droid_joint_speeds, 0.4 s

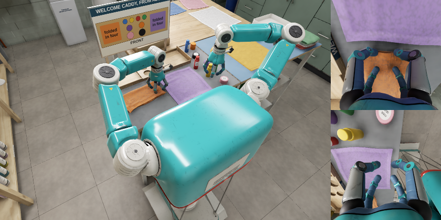R joints 111 94 -81 135 118 -89 -70, 313 -301 122, 1 0 -100, -69 73 0, 36, tips 0 -25 123, 25 0 123, 0 25 123, -25 0 123. L joints 108 19 -86 76 -74 80 -56, 453 -48 18, -1 -1 -100, -68 -73 1, 49, tips 0 32 123, 32 0 123, 0 -31 123, -32 0 123. Torso joints 327. Base. Camera -200 326 747, 52 -35 -78, -53 -85 2

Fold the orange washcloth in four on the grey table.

[0.00, 0.00, 0.00, 0.00, 0.00, 0.00, 0.00, 0.71, 0.000, 0.000, 0.000, 0.000, 0.000, 0.000, 0.000, 0.000, 0.000, 0.000, 0.000, 0.000, 0.00, -0.01, 0.00, -0.01, 0.00, 0.00, 0.00, 0.71, 0.000, -0.020, 0.000, -0.018, 0.000, 0.000, 0.000, 0.017, 0.000, 0.016, 0.000, 0.000, 0.000, 0.000, 0.000, 0.000]
